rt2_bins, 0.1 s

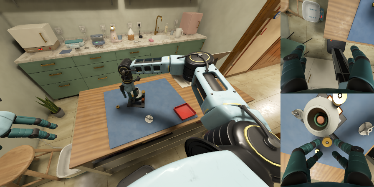R 519 -170 116, 0 1 -100, -98 -22 0, 30, tips 19 -23 131, 19 23 131, -19 21 131, -19 -21 131. L 352 214 295, 0 0 -100, 0 -100 0, 112, tips 19 66 131, 19 -66 131, -19 -66 131, -19 66 131. Base. Head -28 47. Camera 124 -37 584, 60 -33 -73, -47 -88 0

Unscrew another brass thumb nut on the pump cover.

0 130 127 128 128 128 92 188 128 128 128 128 128 128 128 128 128 128 128 128 128 128 128 128 128 128 0 128 128 128 128 128 128 128 128 128 128 128 128 128 128 128 128 128
